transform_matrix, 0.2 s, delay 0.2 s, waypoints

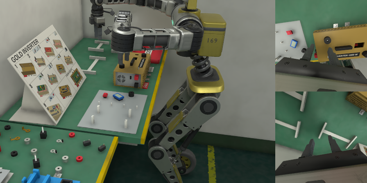R 511 -252 136, 0 1 -100, -48 87 0, 47. L 337 62 128, 1 0 -100, -46 -89 0, 46. Base. Camera 226 1440 710, 2 -88 -48, -100 -4 3
right matrix: -0.875 -0.485 0.000 0.511 -0.485 0.875 0.005 -0.252 -0.003 0.004 -1.000 0.136; gripper: 0.047
left matrix: 0.887 -0.461 0.008 0.337 -0.461 -0.887 -0.004 0.062 0.009 0.000 -1.000 0.128; gripper: 0.046
base: 0.000 0.000 0.000

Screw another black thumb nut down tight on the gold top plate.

right matrix: -0.875 -0.485 0.001 0.511 -0.485 0.875 0.005 -0.252 -0.003 0.004 -1.000 0.137
left matrix: 0.995 0.097 0.004 0.324 0.097 -0.995 -0.002 0.094 0.004 0.002 -1.000 0.119
base: 0.001 0.000 0.000
